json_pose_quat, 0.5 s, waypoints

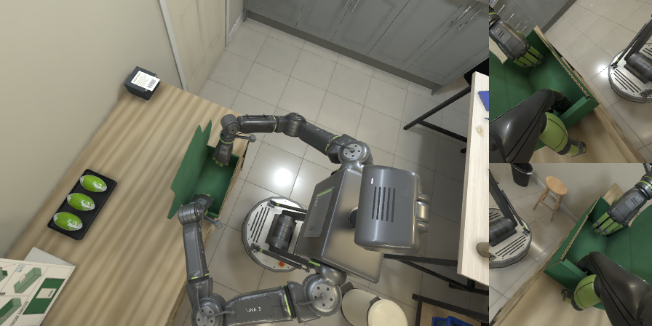R 486 -144 872, 4 -19 -98, -9 98 -19, 15, tips 15 29 124, 21 59 126, 4 59 125, -13 59 122, -28 58 109. L 473 124 881, 2 30 -95, 0 95 30, 76, tips 15 -1 125, 21 -92 125, 4 -92 125, -12 -93 122, -28 -92 108. Base. Camera 348 190 1885, 5 -32 -94, -92 -39 9
{"right": {"position": [0.486, -0.144, 0.872], "rotation": [0.017, -0.049, 0.994, -0.095], "gripper": 0.015, "thumb": [0.015, 0.029, 0.124], "index": [0.021, 0.059, 0.126], "middle": [0.004, 0.059, 0.125], "ring": [-0.013, 0.059, 0.122], "little": [-0.028, 0.058, 0.109]}, "left": {"position": [0.473, 0.124, 0.881], "rotation": [0.008, 0.002, 0.988, 0.154], "gripper": 0.076, "thumb": [0.015, -0.001, 0.125], "index": [0.021, -0.092, 0.125], "middle": [0.004, -0.092, 0.125], "ring": [-0.012, -0.093, 0.122], "little": [-0.028, -0.092, 0.108]}, "base": [0.000, 0.000, 0.000]}

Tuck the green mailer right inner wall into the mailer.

{"right": {"position": [0.486, -0.144, 0.870], "rotation": [0.016, -0.048, 0.994, -0.097], "gripper": 0.000, "thumb": [0.018, 0.058, 0.113], "index": [0.020, 0.042, 0.119], "middle": [0.005, 0.050, 0.122], "ring": [-0.012, 0.050, 0.120], "little": [-0.027, 0.053, 0.109]}, "left": {"position": [0.471, 0.129, 0.870], "rotation": [0.007, 0.002, 0.985, 0.172], "gripper": 0.077, "thumb": [0.015, 0.000, 0.125], "index": [0.021, -0.094, 0.125], "middle": [0.004, -0.093, 0.125], "little": [-0.028, -0.093, 0.108]}}
